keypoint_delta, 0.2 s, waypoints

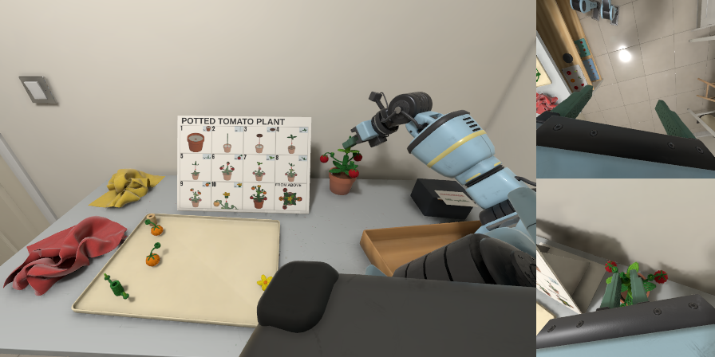R 264 281 662, -36 70 61, 87 0 50, 17. L -413 51 -243, 0 100 0, -50 0 -87, 110. Base. Head -60 32. Camera 463, 0 53 85, 100 0 0

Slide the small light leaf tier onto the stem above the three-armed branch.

R500512500505500503495500497 L500500500
